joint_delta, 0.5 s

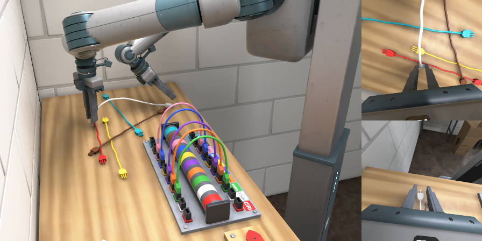R joints 73 1 -112 62 96 -104 16, 517 -83 60, -44 -51 -74, -76 65 0, 32. L joints 76 29 -104 75 82 -67 -55, 679 216 45, 0 2 -100, -97 24 0, 23. Torso joints 891. Base. Camera -293 1152 710, 47 -75 -46, -85 -52 -1

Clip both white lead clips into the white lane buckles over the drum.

R475472481464452528443500 L500499500499501499499477 B500500500
